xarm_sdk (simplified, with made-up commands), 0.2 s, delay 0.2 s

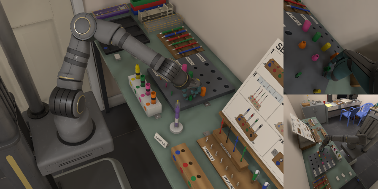R 504 -83 14, 0 0 -100, 100 1 0, 12, tips 13 22 105, 13 57 105, 5 37 62. Base. Camera 57 -767 872, 24 65 -72, 92 -38 -4
arm.set_servo_cartesian([504.4, -83.1, 14.0, -179.9, -0.1, 90.8])
arm.set_gripper_position(128)
arm.move_thumb(13.1, 22.1, 104.7)
arm.move_index(13.0, 56.7, 105.2)
arm.move_middle(5.5, 37.0, 61.9)
base.move(0.0, 0.0, 0.0)

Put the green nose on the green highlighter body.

arm.set_servo_cartesian([504.3, -83.3, 13.5, -180.0, 0.0, 90.7])
arm.set_gripper_position(52)
arm.move_thumb(13.1, 27.1, 104.7)
arm.move_index(13.0, 52.7, 105.2)
arm.move_middle(5.4, 37.1, 61.5)
base.move(0.1, 0.1, 0.0)
